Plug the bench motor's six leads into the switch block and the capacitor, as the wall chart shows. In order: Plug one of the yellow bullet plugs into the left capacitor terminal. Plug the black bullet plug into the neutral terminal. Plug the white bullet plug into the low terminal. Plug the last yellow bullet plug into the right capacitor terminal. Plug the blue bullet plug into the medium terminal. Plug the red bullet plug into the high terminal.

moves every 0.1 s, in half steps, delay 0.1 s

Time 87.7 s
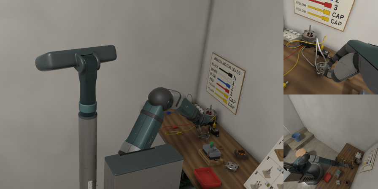C524 R597709624491584554594489532000t516536623i516559625m507545563e528627524

R506492498515522523500
R504494499508512512500
hold
hold
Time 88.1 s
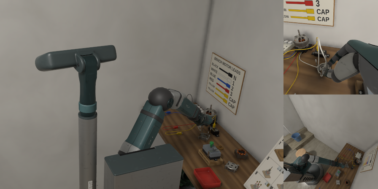C524 R598707624488577563598500518001t516536623i516559625m507545563e528626523

hold
B502500499
B508500497
B516500494
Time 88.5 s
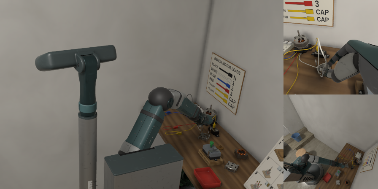C524 R598707625488577563598500518001t516536623i516559625m507545563e527626525

R499502502 B525500491
B534500488
B542499485
B548499483
